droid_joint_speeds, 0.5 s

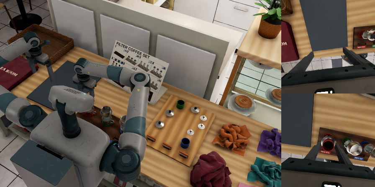R joints 96 -16 -91 84 -84 88 -81, 450 250 154, 0 0 -100, 1 -100 0, 64. L joints 107 87 -89 115 98 -106 29, 423 543 235, 0 0 -100, 0 -100 0, 128. Torso joints 649. Base. Camera -389 -498 1381, 62 29 -73, 46 -89 3

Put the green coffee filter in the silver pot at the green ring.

[0.10, 0.24, 0.10, 0.14, 0.09, 0.10, -0.09, 0.50, 0.00, 0.00, 0.00, 0.00, 0.00, 0.00, 0.00, 0.00, 0.000, 0.000, 0.000, 0.000]
